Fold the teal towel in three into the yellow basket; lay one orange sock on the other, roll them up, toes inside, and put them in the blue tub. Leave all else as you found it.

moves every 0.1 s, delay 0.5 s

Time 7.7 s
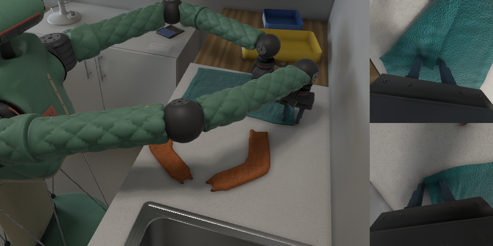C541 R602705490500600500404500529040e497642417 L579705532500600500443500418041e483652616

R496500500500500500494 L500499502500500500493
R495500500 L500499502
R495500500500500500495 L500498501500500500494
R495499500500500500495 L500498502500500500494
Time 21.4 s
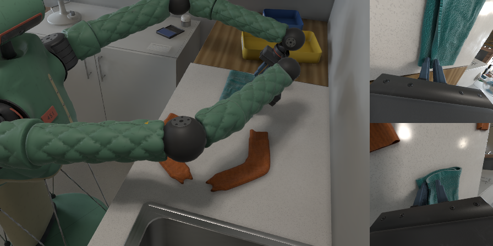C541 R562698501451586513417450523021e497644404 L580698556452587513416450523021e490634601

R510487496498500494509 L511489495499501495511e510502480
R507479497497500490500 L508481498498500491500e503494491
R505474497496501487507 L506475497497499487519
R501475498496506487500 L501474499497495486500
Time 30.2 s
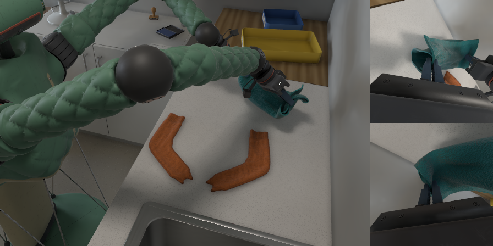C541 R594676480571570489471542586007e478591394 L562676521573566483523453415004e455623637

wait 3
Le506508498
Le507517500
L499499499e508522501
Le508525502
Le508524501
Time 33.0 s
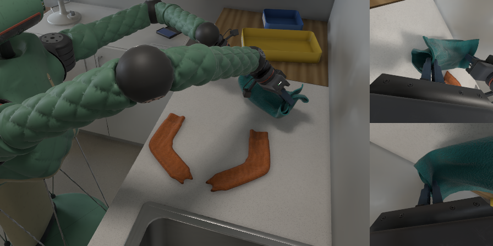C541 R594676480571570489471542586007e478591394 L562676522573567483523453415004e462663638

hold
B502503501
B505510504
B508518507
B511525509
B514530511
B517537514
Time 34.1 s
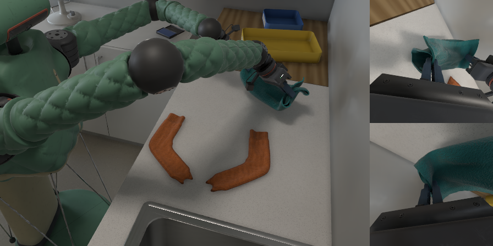C541 R599676497571570491469542585007e486592408 L566676537573566485526453416004e462663652

B524553521
B524554521
B524553520
B523552519
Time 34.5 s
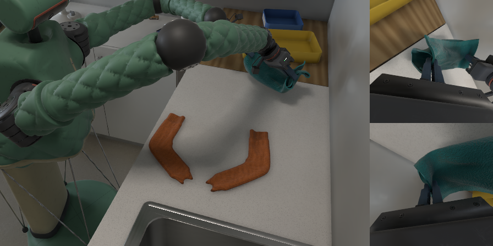C541 R610676532572570495464542583007e500592433 L574675570574566489530453417004e464663675

B521547518
B520543517
B518538515
B515534513
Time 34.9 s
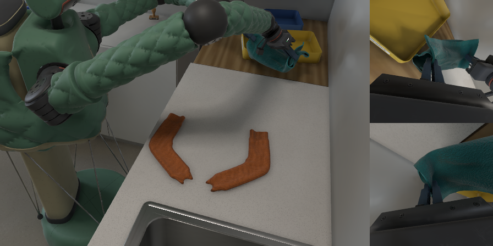C541 R618676569572570500459542581007e514591464 L581676605575566494535453419004e465663703

R499499498500499500500 B512527510
R498498499 B509519507
L499497498501499500500 B506513505
L499498498
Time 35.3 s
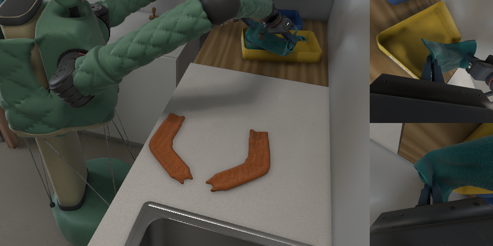C541 R623676596572570503456542579007e525591489 L584676630575566497539453421004e464663726

hold
hold
L499498500
hold
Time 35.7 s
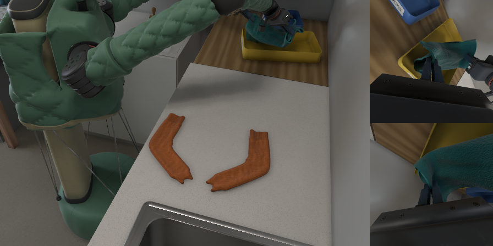C541 R625676611571570505454542578007e529591502 L585676645575566499541453422004e463663737

hold
hold
hold
hold
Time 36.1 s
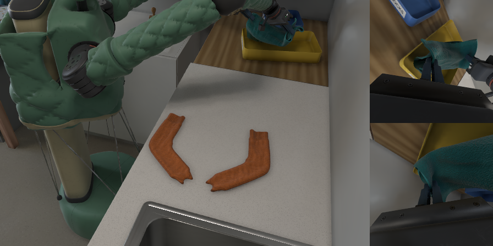C541 R625676610572570505454542578007e530591502 L585675644575566500541453422004e463663738

L499498499
hold
hold
hold
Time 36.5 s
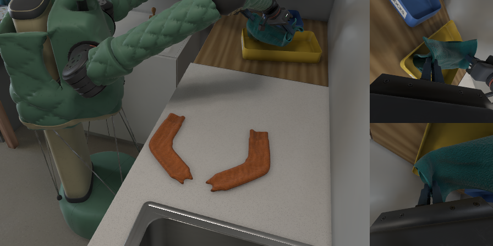C541 R625676611571570505454542578007e530591502 L585676645575566499541453422004e463663738

hold
hold
hold
hold
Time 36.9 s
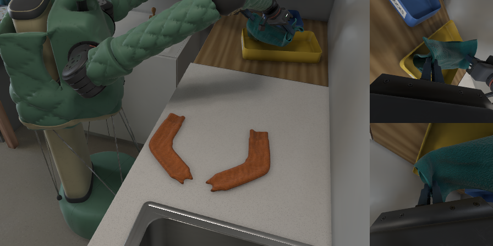C541 R625676611572570505454542578007e529591502 L585676645575566499541453422004e463663738

hold
hold
hold
hold
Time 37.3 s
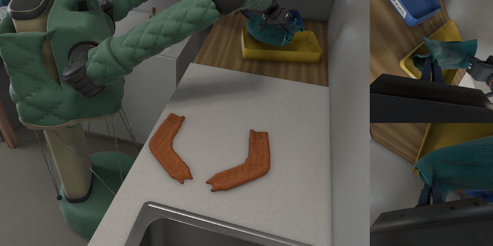C541 R625676611572570505454542578007e529591502 L585676645575566499541453422004e463663738

R500499499500499500500 L499498498500499500500
R505499502500495499500 L500498494500495500500
R511498505500490499500 L502499489501490501500
R518498506499485499500 L504499483501484502500
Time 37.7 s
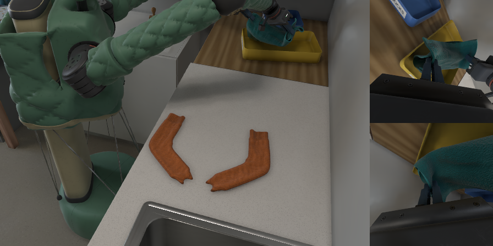C541 R625676611572570505454542578007e529591502 L585676645575566499541453422004e463663738

R523499508499482499500 L505499480501480502500
R523500510500481499500 L506500478501480501500
R519501511501481500500 L506501479501481500500e541498471
R515500510500483500500 L505501480500482499500e537498472
R512501509500484501500 L505501481499483499500
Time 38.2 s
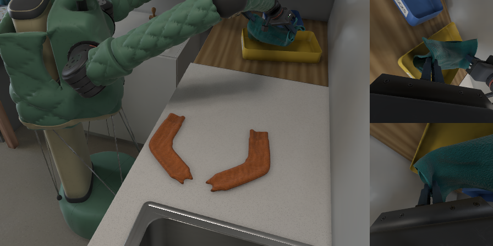C541 R631676613571569516442544569007e532595500 L586676640573568512555454430004e471663733

R510502508500484502500 L505504484498485502500
R510506505499485504500 L505507487498487504500
R507508504497489506500 L504508490496489506500
R503510503495491507500 L501510494495491508500
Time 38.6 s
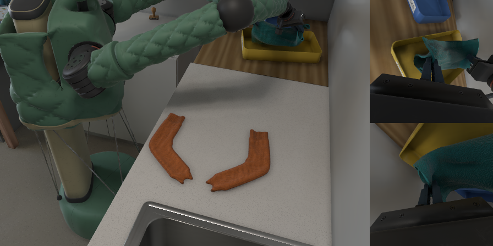C541 R639677618565569531428543554007e537604496 L589677633567568530570455445004e487661721

R500512501493493508500 L499511498494493510500
R499513499492494509500 L499512498493493511500e508500492
R498515500491494510500 L499513498492493512500e507490494
R499516499491494511500 L498513498492494513500
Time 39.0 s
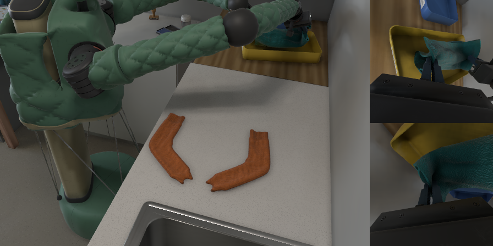C541 R644680621553574542416539537007e541616495 L592680627557572540582457461004e498663712

R499515498492496510500 L498515499492495512500
R499514499494497507500 L499514499493495511500
R499512499494498506500 L499513499495496510500
R499512498494498505500 L498513498495497509500
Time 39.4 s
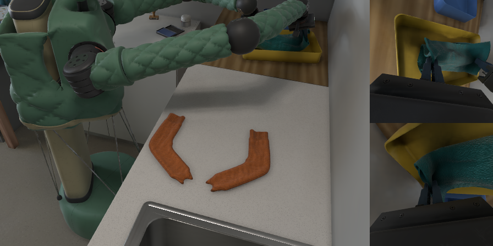C541 R644686621539584537408531525007e544624501 L592686627540584537591467474004e501661709

R499512498495498505500 L498513498495497508500
R499513499495499505500 L498514499495497509500
R499513499495499504500 L498514499496497509500
R499512499496499504500 L498513499496498508500
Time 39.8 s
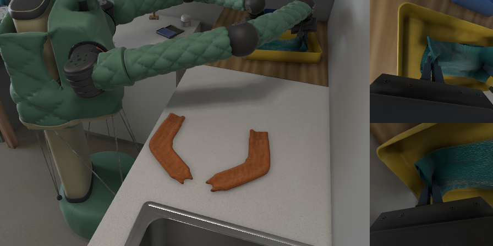C541 R644693621526592530404522517007e545630509 L592693627523592530597481483004e502665707

R499507498 L498507499497499505500e501466501
R499501498499500501500
hold
hold
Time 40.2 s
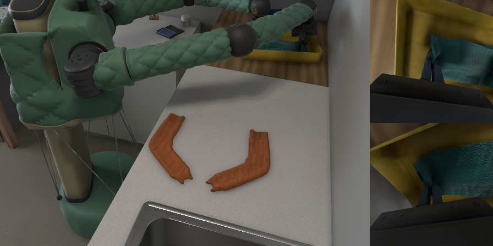C541 R645699621519596523402516514007e545635517 L591700627510597524599493488004e503669705

hold
hold
hold
R500500499500500500505 L498498498501500500510
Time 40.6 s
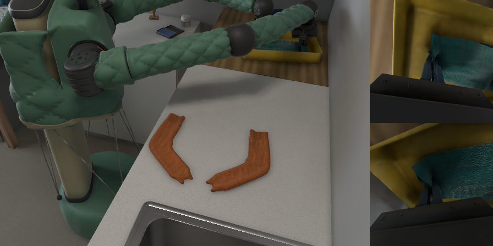C541 R644701621516596521402514513007e545637519 L591702626506597522599497489004e503660707

R501500499500500500509 L497498499501500500513
R501500499 L496498499
R501499498501500499508 L496498499500500500521
R501497498 L496498499
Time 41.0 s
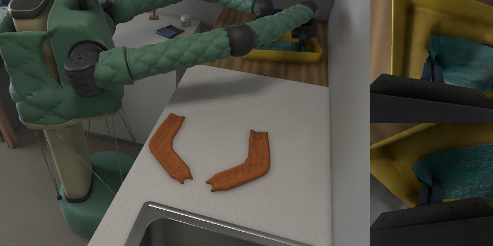C541 R645701621516597521402513513007e545637520 L591702627506597522599497489004e502660707

R501497498500500499506 L496497499500500500526
R500497499 L497495499501500499500
R500495499501500499500 L498491499502500498500
R500488498504501496500 L498484498505501495500e502485497
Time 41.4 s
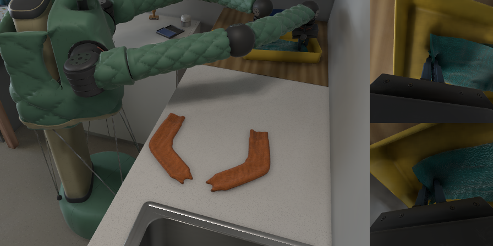C541 R646702621516596521402513513024e545637520 L590701627506597522599496489004e502660707

R499481498506502494500e500497493 L499478498507502492500e500472497
R498476498507502492500 L499474498508503491500e499475499
R498475499507502491500 L498476499508504490500e500484498
R499479499508503490500 L499481500508505489500
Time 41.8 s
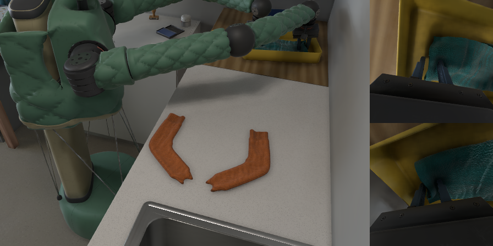C541 R646701621517596521402514513030e545637520 L589700627508597524599495489030e502659708

R500481500508504490500 L500483500507505488500
R500481499509505490500 L500485499507506487500
R498484499509505489500 L499486499508506487500
R499484498509506489500 L499486499508506487500
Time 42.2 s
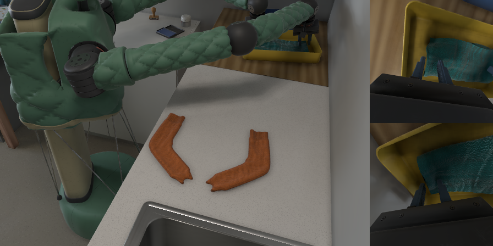C541 R646692621528591529404523518030e545629510 L589691626521592533597483484030e500648708

R498484499509505489500 L499486498507507487500
R498486499508504490500 L499488499506506489500
R498488499507504492500 L499490499506505491500e497497503
L499493499504503494500
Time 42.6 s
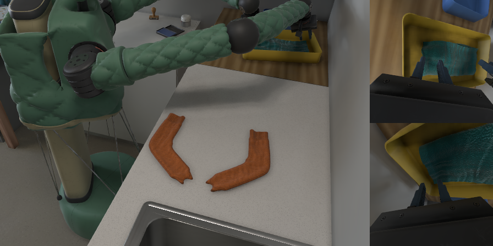C541 R647686621544582538411535528030e543622501 L589685627541582540591468473030e498644710

R499497498501501498500
R499498498
hold
hold
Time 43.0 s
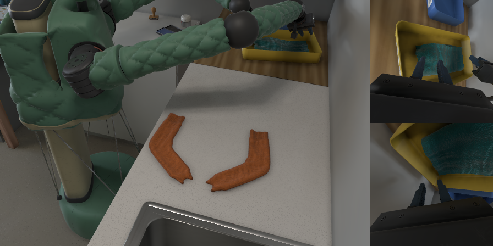C541 R646680621558569543419544539030e541614496 L589680627558569543581456461030e495642712

hold
L498498499
R499498500 L498498500
hold
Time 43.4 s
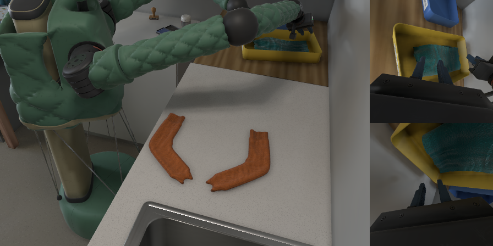C541 R646680621559568543420545540030e540613496 L589680627559568543580456460030e495642712

hold
hold
B498498499
B493493496
B485486492
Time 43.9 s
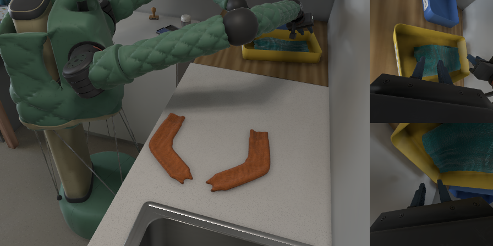C541 R646680621559568543420545540030e540613496 L589680627559568543580456460030e495642713

B477478488
R496495495 B470470484
B464465480
L498497497 B459461477
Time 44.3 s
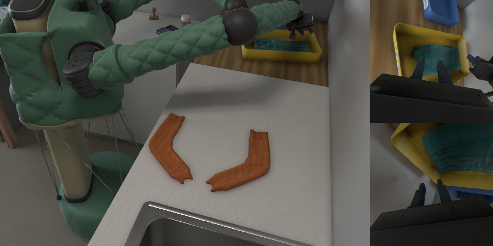C541 R646680618559568542420544540030e539613494 L588680624559568543580456460030e495642711

B454456475
B452454475
B451453474
B451453473
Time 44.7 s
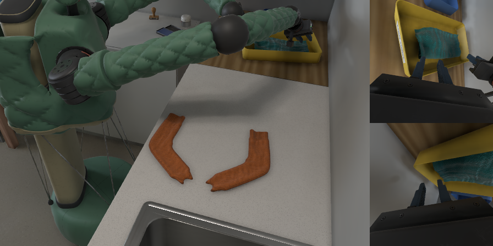C541 R636679588562568540422545544030e525612473 L579679597562568540578456455030e491641692

B454455475
B457458476
B462463479
B467468482
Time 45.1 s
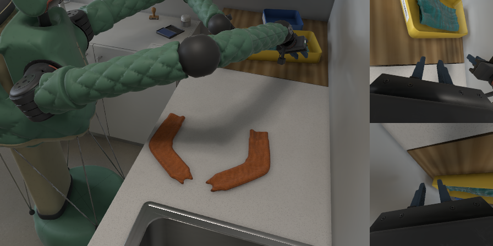C541 R621680554564568535425544549030e500613443 L565680567564568536575456451030e482642664

B475475486
B483483490
B491491495
hold
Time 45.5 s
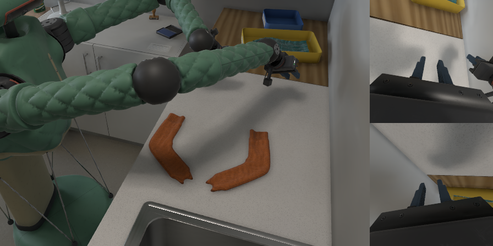C541 R602679514567568530429544555030e476613417 L547680532567568531571456445030e473642638

hold
hold
hold
hold
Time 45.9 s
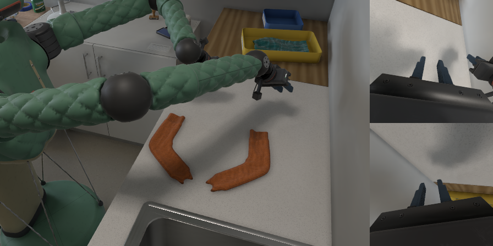C541 R595680502567568529431544557030e465614406 L541680521567568529569456443030e468642626

hold
hold
hold
hold
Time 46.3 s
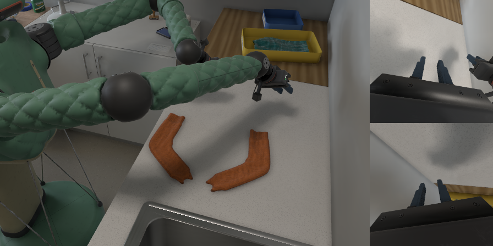C541 R596680503567568529431545557030e464613405 L541680522567568529569456443030e468642626

hold
R490499488497497501500 L501499495505507503500
R481501476494494503500 L503499491510515507500
R471502462490492506500 L506500486516523512500
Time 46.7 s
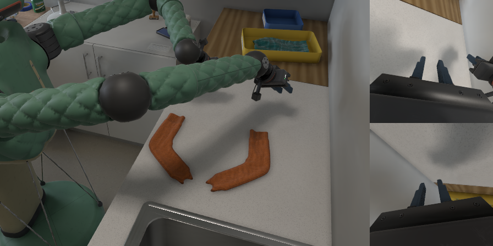C541 R596680503567568529431545557030e464613405 L541680522567568529569456443030e468642626

R464504455487489508503 L508500483519529515500e505488488
R460504449486487509500 L509501482521532516500
R458505447485486509504e486503462 L509502483522532516503
R457505445485485510500e485503463 L509502483522533517500
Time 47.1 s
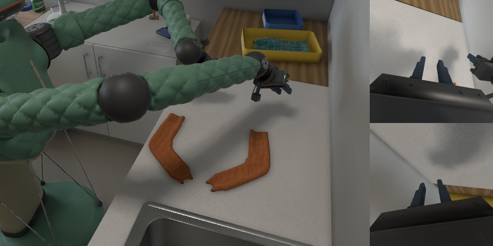C541 R592680498565571528428546552030e463612400 L542680520567570527565463433030e469641625

R458505446486485510500e485505465 L508502484521533516500
R458505445487485511500e484507465 L508501484521534515500
R458504446488484511503e484508467 L508502484520534515500
R457504444488483511500e483508468 L509501483519536515500
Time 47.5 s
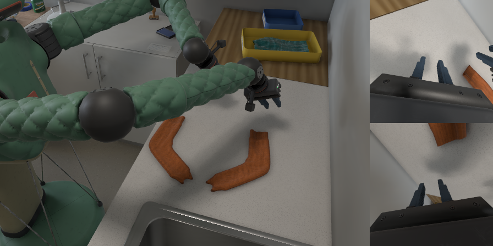C541 R576683478551583523415544528034e455610382 L546682513560577521532501405030e470634620

R458504445489484512500e483509470 L509501483517536513500
R457504445490484512500e483510471 L509501483515537513500
R457503445491483512500e482509472 L509501483514539513503
R459503448492483512500e483508476 L509501484514539512500
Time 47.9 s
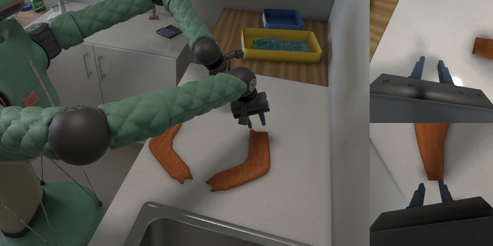C541 R558685455534593516406534500037e445609364 L550683506551584518479532408033e473629613

R463502454492485511503e486508481 L508502484513539512500
R471502463494488509500e491507487 L508502484513540513500
R480501475496492507500 L509501485512539512500
R490499488497496504500 L509501485510539510500
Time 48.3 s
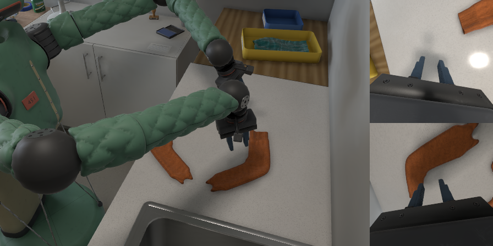C541 R538687429513599507406515470037e434610349 L555684498541591512424541449036e476627606

R496498497 L509502485509540510500
L509502485508541510500e510511475
R499498501 L509501485506542509503e510512475
L508500485504542508500e510514476
